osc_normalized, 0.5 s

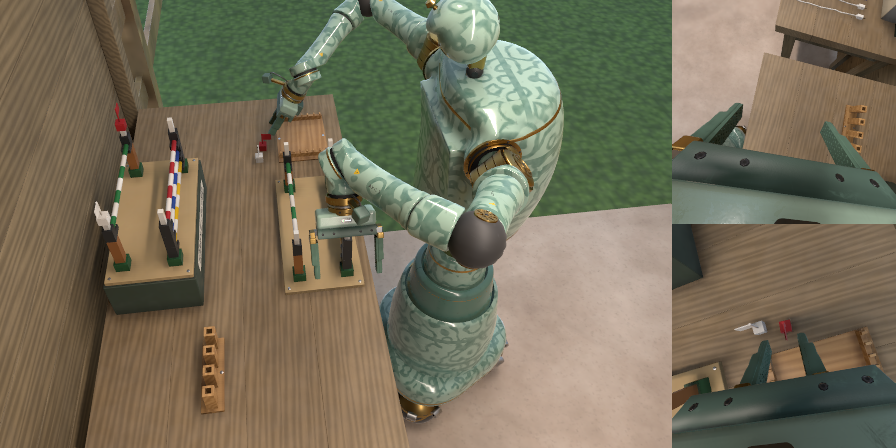R 510 -360 91, 49 -4 -87, -10 -100 -1, 38. L 397 367 294, 1 50 -87, 100 -1 1, 110. Base. Camera 517 1054 1188, -9 -67 -74, -99 14 0

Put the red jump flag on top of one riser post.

[0.048, -0.012, -0.097, 0.000, 0.000, 0.000, 0.31, 0.000, 0.000, 0.000, 0.000, 0.000, 0.000, -0.99, 0.000, 0.000, 0.000]
